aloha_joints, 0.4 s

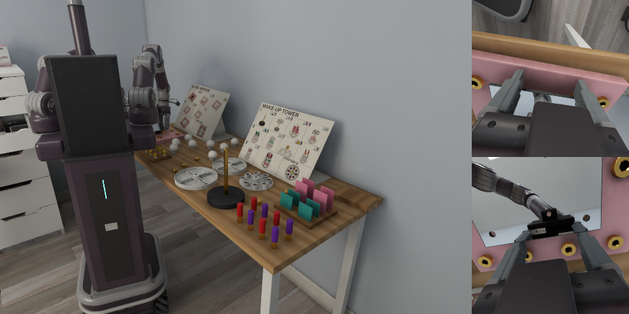R joints 20 37 25 83 7 38 -131, 467 -319 54, -2 8 -100, 96 27 0, 81. L joints -39 32 35 76 5 33 140, 403 -100 54, 1 -8 -100, 96 27 -1, 81. Torso joints 627. Base. Camera -1315 -117 600, 86 -33 -40, -35 -94 1
[-0.675, 0.560, 0.613, 1.328, 0.095, 0.585, 2.440, 0.86, 0.346, 0.645, 0.442, 1.444, 0.116, 0.662, -2.285, 0.86, 0.627, 0.000, 0.000, 0.000]

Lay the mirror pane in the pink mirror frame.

[-0.676, 0.560, 0.613, 1.321, 0.117, 0.569, 2.417, 0.85, 0.344, 0.643, 0.447, 1.452, 0.136, 0.664, -2.292, 0.85, 0.627, 0.000, 0.000, 0.000]
